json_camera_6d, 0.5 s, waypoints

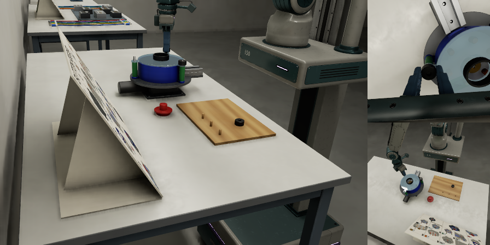R -63 -276 1282, -4 90 43, -3 42 -90, 25. Base. Camera 431, 4 -91 -42
{"arm": {"position": [-0.063, -0.276, 1.282], "rotation": [0.999, 0.051, -0.012, -0.033, 0.424, -0.905], "gripper": 0.025}, "base": [0.000, 0.000, 0.000]}

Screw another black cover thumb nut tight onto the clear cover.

{"arm": {"position": [-0.063, -0.276, 1.282], "rotation": [0.457, 0.401, -0.794, -0.889, 0.165, -0.428], "gripper": 0.000}, "base": [0.000, 0.000, 0.000]}
